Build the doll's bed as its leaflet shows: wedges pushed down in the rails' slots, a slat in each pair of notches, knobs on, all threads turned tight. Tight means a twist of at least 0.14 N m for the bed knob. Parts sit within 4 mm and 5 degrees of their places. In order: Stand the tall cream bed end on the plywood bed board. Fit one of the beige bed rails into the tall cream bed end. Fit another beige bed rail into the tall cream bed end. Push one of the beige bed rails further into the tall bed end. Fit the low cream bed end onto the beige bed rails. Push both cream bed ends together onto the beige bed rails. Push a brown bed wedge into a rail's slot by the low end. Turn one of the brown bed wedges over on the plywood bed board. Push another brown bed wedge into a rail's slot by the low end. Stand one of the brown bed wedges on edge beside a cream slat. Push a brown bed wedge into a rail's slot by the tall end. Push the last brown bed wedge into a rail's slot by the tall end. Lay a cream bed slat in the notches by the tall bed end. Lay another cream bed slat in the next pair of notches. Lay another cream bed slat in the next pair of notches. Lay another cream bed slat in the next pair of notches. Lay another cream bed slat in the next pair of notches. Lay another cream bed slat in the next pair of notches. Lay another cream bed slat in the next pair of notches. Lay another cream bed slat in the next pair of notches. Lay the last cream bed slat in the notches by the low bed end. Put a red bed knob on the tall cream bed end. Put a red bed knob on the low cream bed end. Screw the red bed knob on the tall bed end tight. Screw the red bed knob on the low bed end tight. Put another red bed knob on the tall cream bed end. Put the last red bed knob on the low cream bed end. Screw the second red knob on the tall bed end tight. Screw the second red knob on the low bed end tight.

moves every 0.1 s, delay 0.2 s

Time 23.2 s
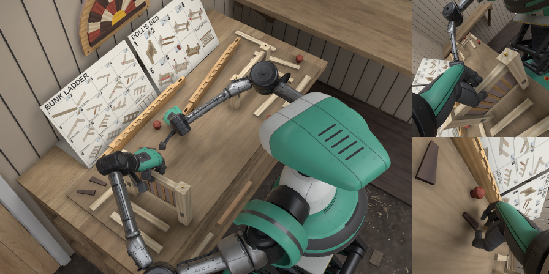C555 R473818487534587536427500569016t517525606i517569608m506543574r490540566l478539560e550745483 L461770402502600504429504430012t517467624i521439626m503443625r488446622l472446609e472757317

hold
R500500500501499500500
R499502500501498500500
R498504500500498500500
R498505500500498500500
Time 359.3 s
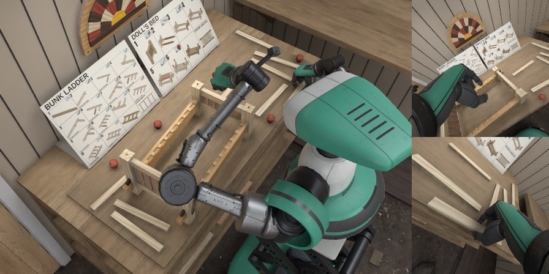C555 R599819539500600500418500558011t515526624i516560626m506543572r490540563l479539556e663792459 L520722452509597523572509431013t515473625i515433625m507456574r490460566l479461560e483719367

R490461491496496505500t501513497m500500497r500500497l500500498
R484456485494493508500
R479454482494492510500m500500497r500500497l500501498
R477455481493491511500
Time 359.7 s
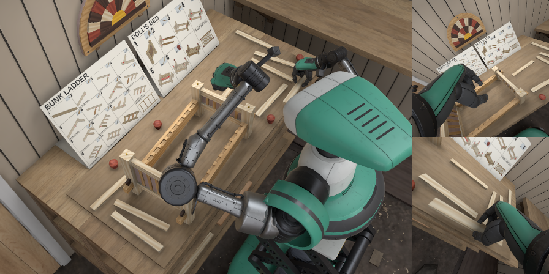C555 R596806536495600496416498555011t515526624i516560625m506544568r490540560l479540554e663791462 L520722452509597523572509431013t515473625i515433625m507456574r490460566l479461560e483719367

R477456480493491512500m500500497r500501498l500501498
R478455480493491512500
R478455480493491511500m500501497r499501499l500501499
R477456480493490510500
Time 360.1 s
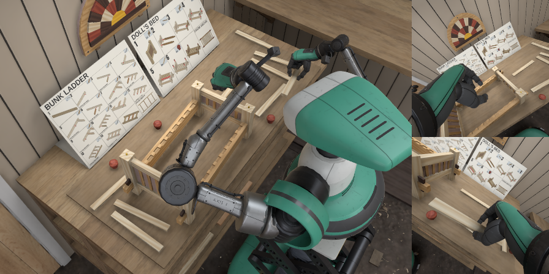C555 R586786527480597486411488544011t515526624i516560625m506544565r490541558l478541552e660790469 L520722452509597523572509431013t515473625i515433625m507456574r490460566l479461560e483719367

R476457480493489511500r499501499l500501499e492489524
R476457480494489511500
R475458478495489510500
R472462476495488510500r500501499
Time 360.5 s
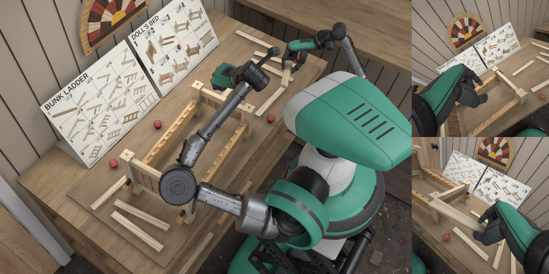C555 R576767518468591472408478532011t515526624i516560625m506545563r490542557l478542551e656787479 L520722452509597523572509431013t515473625i515433625m507456574r490460566l479461560e483719367

R468471472495486511500
R464481469496485510500
R460492467497485509500
R459501465498485509500
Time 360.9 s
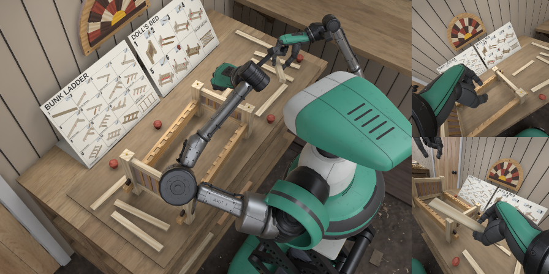C555 R563752506463584460407466515011t515526624i516560625m506545563r490542556l478542551e651782489 L520722452509597523572509431013t515473625i515433625m507456574r490460566l479461560e483719367

R459508465498486509500
R459512465499486508500
R459513465500486507500
R459513465500487507500
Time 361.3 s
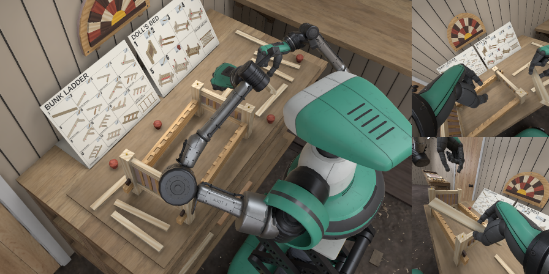C555 R546753491464578449410456496011t515526624i516560625m506545563r490543556l478542551e645781494 L520722452509597523572509431013t515473625i515433625m507456574r490460566l479461560e483719367

R458513465501487506500
R458513464503487506500
R458513464504487505500
R458513464504487504500
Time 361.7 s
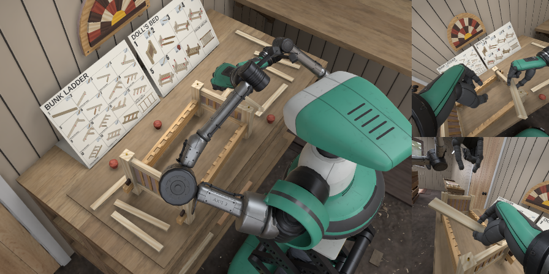C555 R529758475469576443417449477011t515526624i516560625m506545563r490543556l478542551e633782498 L520722452509597523572509431013t515473625i515433625m507456574r490460566l479461560e483718367

R458513464506487504500
R458513463507487504500
R458512462509488503500
R458512462510489502500
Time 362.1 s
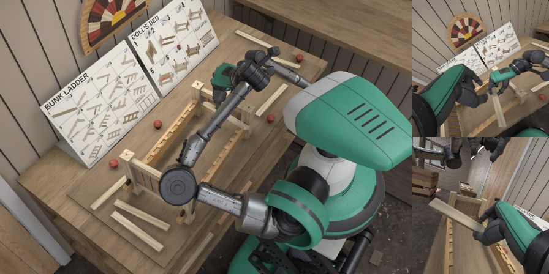C555 R512763460477579443427447457011t515526624i516560625m506545563r490543556l478542551e612784498 L520722452509597523572509431013t515473625i515433625m507456574r490460566l479461560e483718367

R458512462511490502500
R458512462511491502500
R458512462512492502500
R459512461513493502500
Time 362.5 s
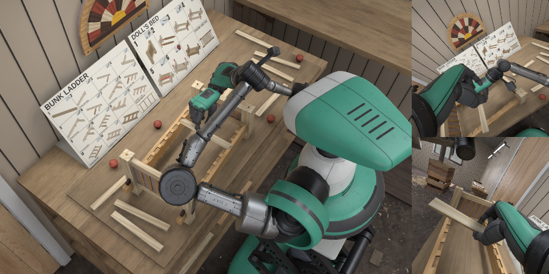C555 R494769444484586451436453439011t515526624i516560625m506545563r490543556l478542551e590782494 L520722452509597523572509431013t515473625i515433625m507456574r490460566l479461560e483718367

R459512460514494501500
R459512461515494501500
R461513463514495502500
R465514465513496502500
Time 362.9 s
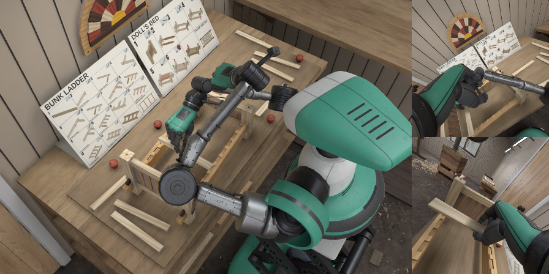C555 R477774428488593466444465425011t515526624i516560625m506545563r490543556l478542551e570775485 L520722452509597523572509431013t515473625i515433625m507456574r490460566l479461560e483718367

R473519472511496501500e476478479
R481523481508497501500e485481489
R489525491e495491497
R496522496e501498501
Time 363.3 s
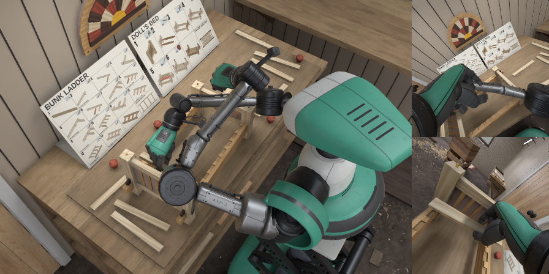C555 R464782416489598482450479416011t515526624i516560625m506545563r490543556l478542551e556765473 L519722452509597523572509431013t515473625i515433625m507456574r490460566l479461560e483719367

R499513499e502500503
R500504499
R500500499501500501500
hold
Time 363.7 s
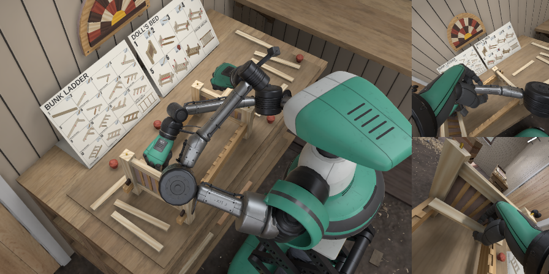C555 R462789415488598484450480416011t515526624i516560625m506545563r490543556l478542551e554762473 L520722452509597523572509431013t515473625i515433625m507456574r490460566l479461560e483719367

hold
R501500500
hold
hold
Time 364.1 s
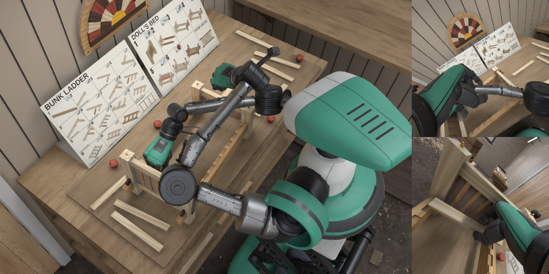C555 R462789414487598485451480415011t515526624i516560625m506545563r490543556l478542551e554762473 L520722452509597523572509431013t515473625i515433625m507456574r490460566l479461560e483719367

R502498501499500497500
R503498502498500495500e498493500
R502502502
R501507502500500499500e500497502
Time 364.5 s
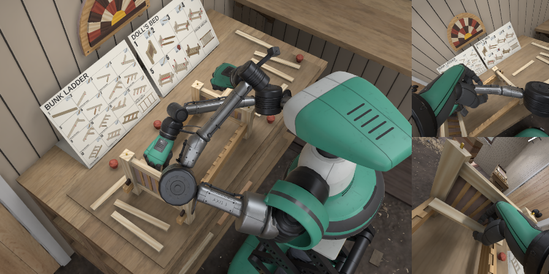C555 R463789415490598483450481416011t515526624i516560625m506545563r490543556l478542551e554762473 L520722452509597523572509431013t515473625i515433625m507456574r490460566l479461560e483719367

R501509500e500500502
R501507500
R502505499
R503503498
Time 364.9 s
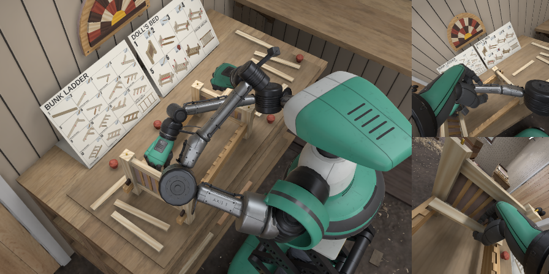C555 R463792415492598483450481416011t515526624i516560625m506545563r490543556l478542551e554760474 L520722452509597523572509431013t515473625i515433625m507456574r490460566l479461560e483719367

R502504499499499498500
R501505501498499497500e498497498
R501503502e499494502
R502501504501500499500e500494504
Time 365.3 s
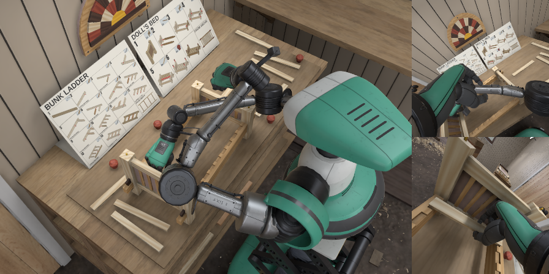C555 R464794415494598482450481415011t515526624i515560625m506545563r490543556l478542551e555762474 L520722452509597523572509431013t515473625i515433625m507456574r490460566l479461560e483719367

R501501502504500497500e497491500
R499501500506500496500
R498501499508500495500e491481493
R498501498508500495500
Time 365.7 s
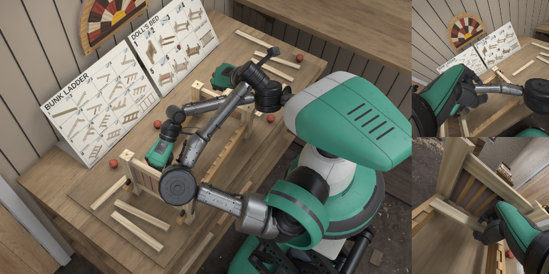C555 R464794416497599485450486415011t515528624i515561626m506545563r490543556l478542551e554759474 L519722452509597523572509431013t515473625i515433625m507456574r490460566l479461560e483719367

R499501499505500497500e494486494
R500500500
hold
hold
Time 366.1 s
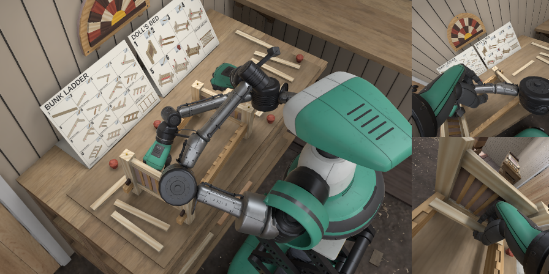C555 R464795416503600494449496414011t515528624i515561626m506545563r490543556l478542551e550752471 L520722452509597523572509431013t515473625i515433625m507456574r490460566l479461560e483719367

hold
Rt501506498i501493498 L493493490e498496486
R500499500t500501500i500500501 L485487479e498491473
Rt500499500i500501500 L480482472e497493466
R500498499t500498500i500501499 L479481470
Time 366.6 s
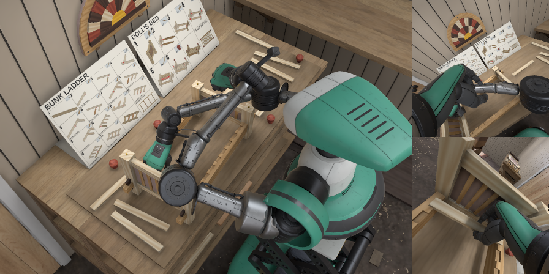C555 R464795416503600494449496414011t515528624i515562626m506545563r490543556l478542551e550751471 L518721451509597523572509431013t515473625i515433625m507456574r490460566l479461560e483718365

R500494499t500498500i500501499 L480482472
R501488500t500497500i500502500 L483485476
R504480504501502500500t500492500i500510500m500499504r500500503l500498503e503487510 L486488481
R510474510501504500500t500487500i500515500r500499504l500499503 L489490484
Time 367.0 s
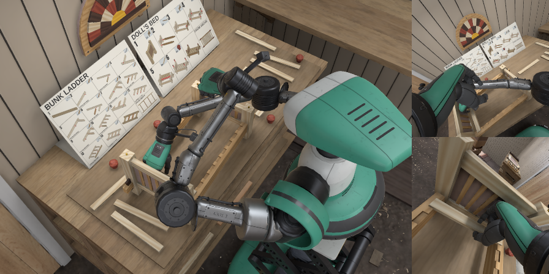C555 R464794415503600494449496414014t515525624i515564626m506545563r490543556l478542551e550751471 L510714439509597523572509431013t515473625i515433625m507456574r490460566l479461560e482717352

R520473520500508500500i500514499m500499508r500498507l501498506 L494494491
R529475529500513500500t500494500m500499507l501499503
R534477534500515499500t500499500i500503500m500500506r500500504
R535478534500515499500m500500504r500500502l500500502e537485541
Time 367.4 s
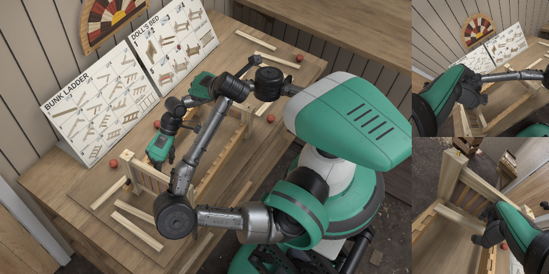C555 R468784420502600495444497418031t515514624i515577626m506544567r490541560l478541554e554746480 L505709431509597523572509431013t515473625i515433625m507456574r490460566l479461560e482717346

R535478534501515499500r500500502
R535478534501515499500r500500502
R535479534500515499500r500500502l500500502
R534479535500515499500
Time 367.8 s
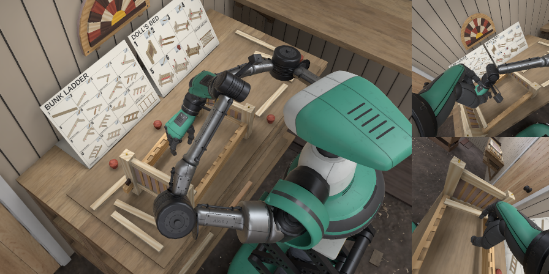C555 R483775435500600495426497432034t515513624i515580626m506543574r490541564l478540557e570740498 L505709432509597523572509431013t515473625i515433625m507456574r490460566l479461560e482717346

R535479535501515498500e542486520
R535479535501516498500l501499501e543486517
R536482536501516499500e546489514
R536486537501516499500
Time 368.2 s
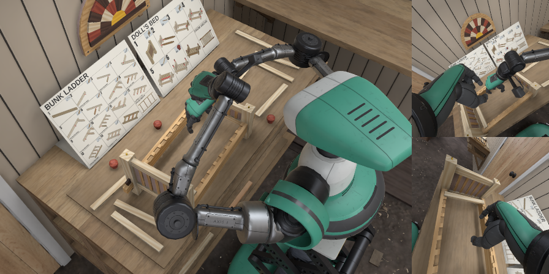C555 R497766449500600495413498451033t515513624i515580626m506543574r490541566l478540559e588736509 L505710432509597523572509431013t515473625i515433625m507456574r490460566l479461560e482717346

R537492538501517499500
R538501538501517499500
R537509537501517499500
R535516536500517498500
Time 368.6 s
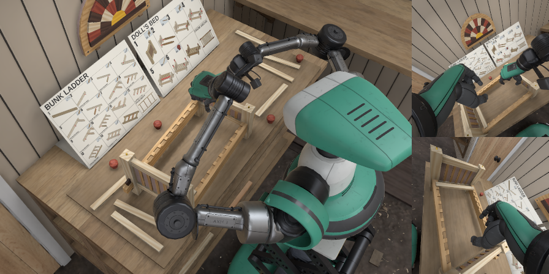C555 R513760465499600497404498474033t515513624i515580626m506543574r490541566l479539560e609733514 L505709432509597523572509431013t515473625i515433625m507456574r490460566l479461560e482717346

R534523535500516498500
R532527533501516499500
R532529532501515499500
R532530531501515499500
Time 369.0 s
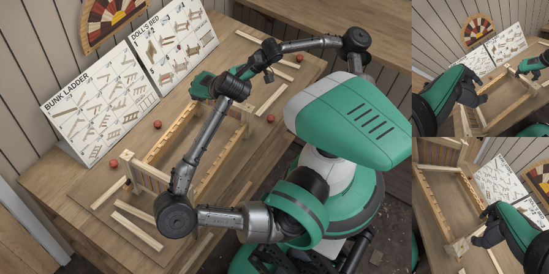C555 R528766481499600497400499498033t515513624i515580626m506543574r490541566l479539560e631736513 L505710432509597523572509431013t515473625i515433625m507456574r490460566l479461560e482717346

R531530531501515499500
R531530532501515499500
R531529532501516500500
R531529531501516500500
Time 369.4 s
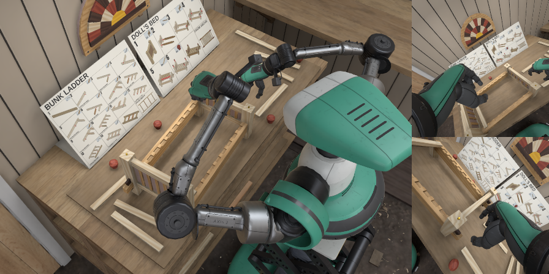C555 R541779495499600498402500521033t515513624i515580626m506543574r490541566l479539560e649738507 L505710432509597523572509431013t515473625i515433625m507456574r490460566l479461560e482717346

R532530531501515499500e526498481
R532530531501515499500e522500482
R529528530501514500500
R526527527501513500500
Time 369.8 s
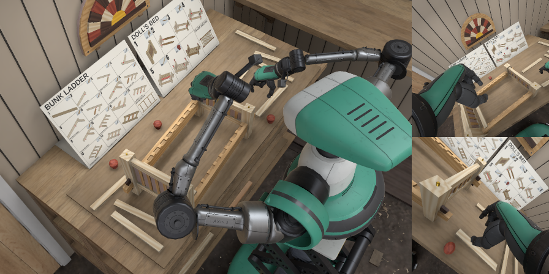C555 R555792509499600499410500543033t515513624i515580626m506543574r490541566l479539560e663737498 L505710432509597523572509431013t515473625i515433625m507456574r490460566l479461560e482717346

R520528520501510499500
R514528514501507499500
R507526508
R503521503500502500500
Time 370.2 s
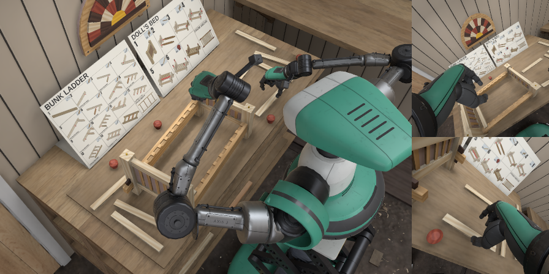C555 R566805520499600500420500559033t515513624i515580626m506543574r490541566l479539560e668736493 L505709432509597523572509431013t515473625i515433625m507456574r490460566l479461560e482717347

R501512500
hold
hold
hold
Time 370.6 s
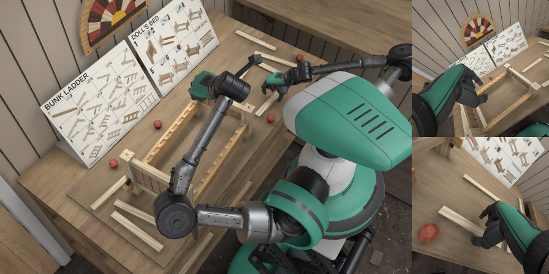C555 R568814522500600500422500563033t515513624i515580626m506543574r490541566l479539560e667737494 L505710432509597523572509431013t515473625i515433625m507456574r490460566l479461560e482717347

R500500500
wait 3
R501508501t500505500i500495500
R502515502
R502513502t500505500i500495500
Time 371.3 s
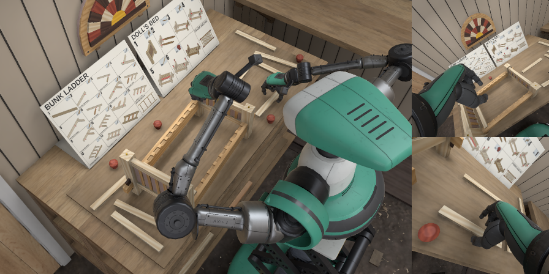C555 R568814522500600500422500563033t515513624i515580626m506543574r490541566l479539560e667737494 L505710432509597523572509431013t515473625i515433625m507456574r490460566l479461560e482717347

R501507502t500504500i500494500
Rt500504500i500494500
Rt500504500i500494500
Rt500504500i500494500
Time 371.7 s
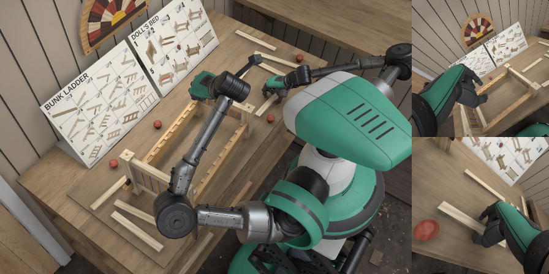C555 R568819523500600500422500563025t515519624i515574626m506543574r490541566l479539560e666737495 L505710432509597523572509431013t515473625i515433625m507456574r490460566l479461560e482717347

Rt500504500i500494500
Rt500504500i500493500
Rt500504500i500493499
Rt500504500i501492499
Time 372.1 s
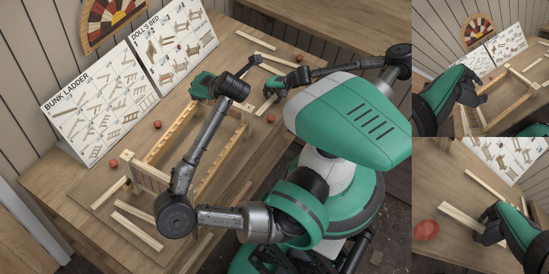C555 R568819523500600500422499562018t515523624i515569626m507543574r490541566l479539560e666737495 L505710432509597523572509431013t515473625i515433625m507456574r490460566l479461560e482717347

Rt500504500i501493500
Rt500501500i500498500
Rt500506498i501495498m500500499r500500499l500500499
Rt500511497i501491496m500500497r500500497l500500497
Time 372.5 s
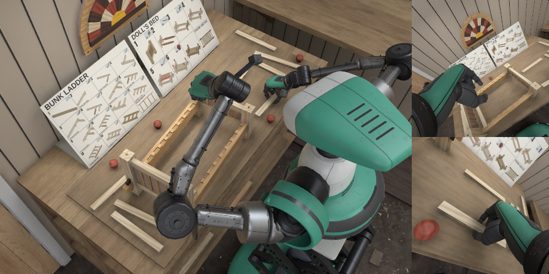C555 R568819523500600500422499563012t515526625i515563626m507543574r490541566l479539560e666737495 L505710432509597523572509431013t515473625i515433625m507456574r490460566l479461560e482717347

Rt501513497i502488496l501500497
Rt501511497m500500497r500500497
Rt501512497m500500497r500500497l501501497
R500498500m500500497
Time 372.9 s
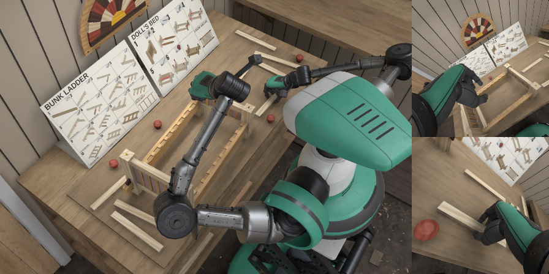C555 R568819523500600500422500563010t515528624i515562625m507543572r490541564l479539557e666737495 L505710432509597523572509431013t515473625i515433625m507456574r490460566l479461560e482717347

R500485500500499500500m500500497r500500497
R500469500501497500500m500500497r500500497l500500498
R500455499500493501500e513497486
R499447499500489502500m500500497r500501497l500500498
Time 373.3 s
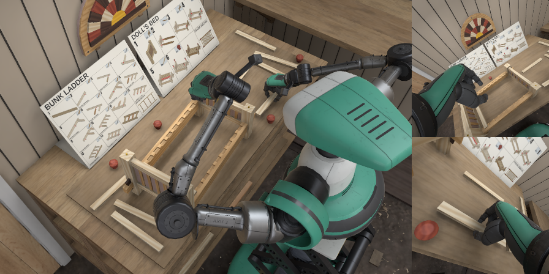C555 R568815523500600500421499562010t515528624i516562625m507543568r490540561l479540555e666737495 L505710432509597523572509431013t515473625i515433625m507456574r490460566l479461560e482717347

R499443499500486502500
R498443497499484501500m500500497r500501498l500501498
R493446492499482502500
R486449486499481503500e496507506
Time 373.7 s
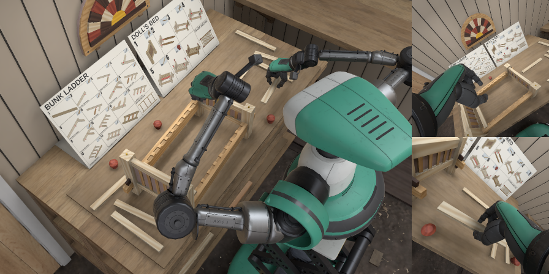C555 R568792522498600501412497547010t515528624i516562625m507544565r490541558l479540552e672735489 L505709432509597523572509431013t515473625i515433625m507456574r490460566l479461560e482717347

R477459477499480503500t502511497m500501499r499501499l500501499
R470470469500480502500
R465484463500482502500
R462493460499484502500
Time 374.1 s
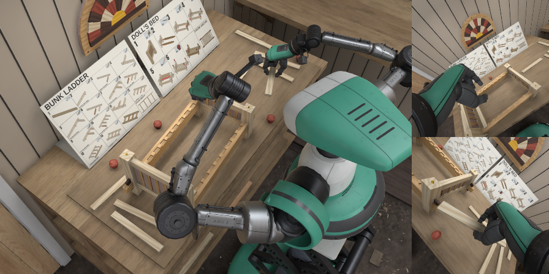C555 R561773515494600499402494520010t515528624i516562625m507544563r490542556l478541551e670736491 L505709432509597523572509431013t515473625i515433625m507456574r490460566l479461560e482717346

R461498459499484502500
R461500460499485502500
R461500460500485503500
R461500460500485503500
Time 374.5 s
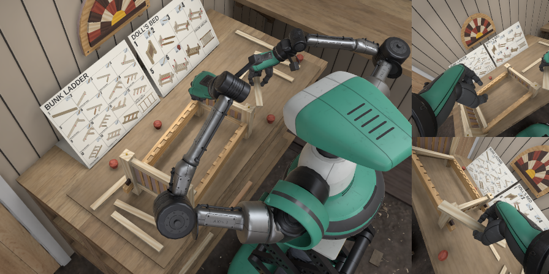C555 R545770497492600497400492496010t516528624i516562625m507545563r490542556l478541551e658737502 L505710432509597523572509431013t515473625i515433625m507456574r490460566l479461560e482717346

R461500459499485502500
R462500459499485502500e451501516
R462501460500485503500
R462501460500485503500
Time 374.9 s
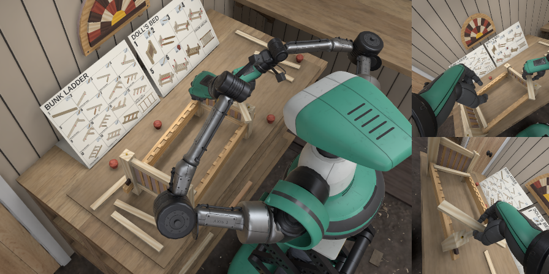C555 R528770480491599494404490474010t516528624i516562625m507545563r490542556l478541551e639738511 L505710432509597523572509431013t515473625i515433625m507456574r490460566l479461560e482717346

R462503460500485503500
R461504460500486503500
R461506460499486503500e447503495
R462507460499485502500
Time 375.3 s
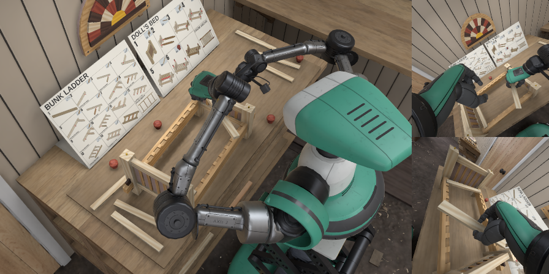C555 R512771462489599492413487453010t516528624i516562625m507545563r490542556l478541551e616740515 L505709432509597523572509431013t515473625i515433625m507456574r490460566l479461560e482717347

R462507461500485503500
R462509461500485503500
R462510461500485503500
R462510462499485503500e452508473
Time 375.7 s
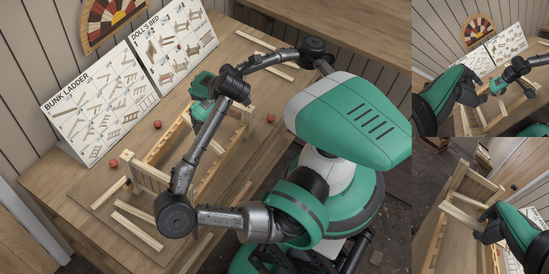C555 R495774444488599489426484434010t516528624i516562625m507545563r490542556l478541551e592742510 L505710432509597523572509431013t515473625i515433625m507456574r490460566l479461560e482717347

R463510463499486503500
R466512466500488502500
R474517474500490502500
R482522483500493502500
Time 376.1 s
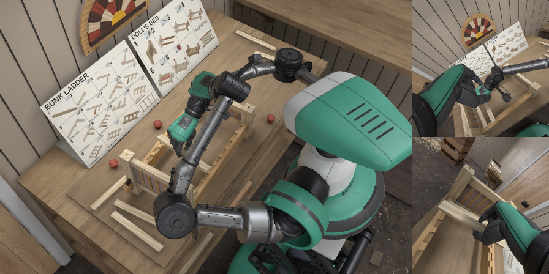C555 R479778427489598486443482420010t516528624i516562625m507545563r490542556l478541551e571746499 L505710432509597523572509431013t515473625i515433625m507456574r490460566l479461560e482717347

R490524492
R496522497500499501500
R500514500
hold
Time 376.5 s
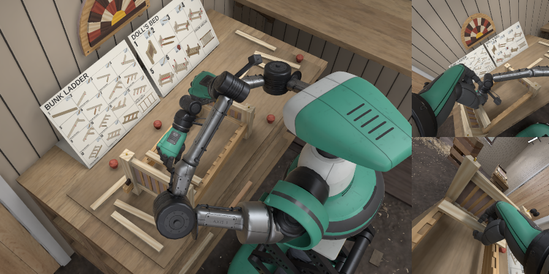C555 R473788420489598485450481415010t516528624i516562625m507545563r490542556l478542551e562751489 L505710432509597523572509431013t515473625i515433625m507456574r490460566l479461560e482717347

hold
R500499501
hold
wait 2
R500497503500500501500
